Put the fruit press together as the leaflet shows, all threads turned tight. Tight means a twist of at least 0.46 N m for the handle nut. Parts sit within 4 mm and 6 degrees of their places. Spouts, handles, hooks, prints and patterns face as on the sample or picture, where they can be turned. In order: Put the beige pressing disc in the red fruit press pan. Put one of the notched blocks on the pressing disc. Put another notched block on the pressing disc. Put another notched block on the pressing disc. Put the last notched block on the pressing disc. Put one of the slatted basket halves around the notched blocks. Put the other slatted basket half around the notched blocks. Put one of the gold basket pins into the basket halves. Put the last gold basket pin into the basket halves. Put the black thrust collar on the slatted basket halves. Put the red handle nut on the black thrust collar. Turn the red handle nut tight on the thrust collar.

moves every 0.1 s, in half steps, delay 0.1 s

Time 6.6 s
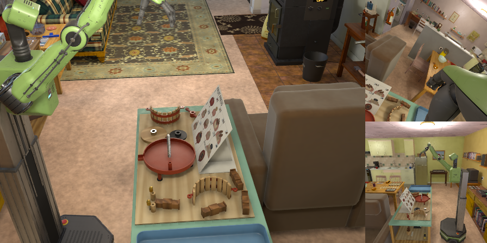C535 R475621577500600500600500493096t515488623i521606624m504606625r487607622e405628566

hold
hold
Ri498500500m500487500r500495501
Ri496500500m500461491r500472499
Ri495500500m501444468r501440477
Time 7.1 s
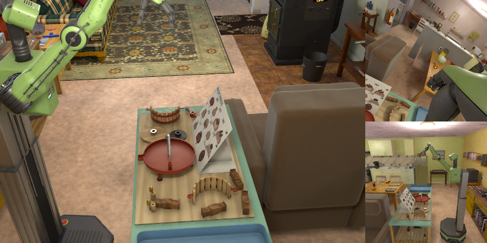C535 R475621577500600500600500493096t515488623i520606624m504598625r487603622e405628566

Rm502455454r502442452
Ri498500500m502478461r505468452
Rr502493469
hold
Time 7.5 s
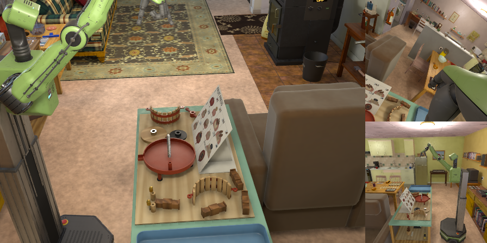C535 R475621577500600500600500493071t515488623i516605624m506544576r490540572e405628566

Rm500500498r500500495
B500500498
B500500492
Rr500500499 B500500481
